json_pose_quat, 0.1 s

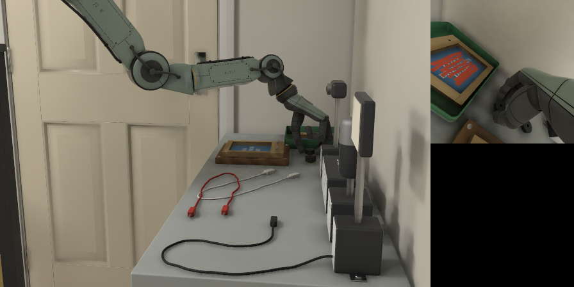R 733 -258 21, 0 0 -100, 73 -68 0, 26, tips 20 33 149, 31 80 150, 8 78 150, -14 49 79. Base. Camera -398 -1311 373, 58 78 -22, 80 -60 -1
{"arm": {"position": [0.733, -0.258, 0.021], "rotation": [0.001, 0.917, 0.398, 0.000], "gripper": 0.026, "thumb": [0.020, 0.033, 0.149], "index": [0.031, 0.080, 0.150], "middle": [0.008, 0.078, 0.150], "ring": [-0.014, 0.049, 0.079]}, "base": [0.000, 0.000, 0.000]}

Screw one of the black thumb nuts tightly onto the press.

{"arm": {"position": [0.733, -0.258, 0.019], "rotation": [0.001, 0.917, 0.398, 0.001], "gripper": 0.021, "thumb": [0.020, 0.032, 0.149], "index": [0.031, 0.075, 0.150], "middle": [0.008, 0.076, 0.150]}}
